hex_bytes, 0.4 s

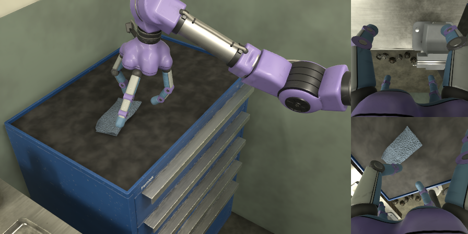R -93 656 874, -16 99 5, 94 17 -29, 60, tips 0 -39 179, 146 0 158, 0 40 179, -146 0 157. L -71 665 192, 0 100 0, -19 0 98, 195, tips 0 110 179, 110 0 179, 0 -110 179, -110 0 179. Camera 1723, 0 65 76, 100 0 0

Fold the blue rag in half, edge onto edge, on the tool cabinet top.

8808B67D97CF80C7FEB1A8008008008008008008008008008008008007FF801800800800800000800800800800800800800800800800800800
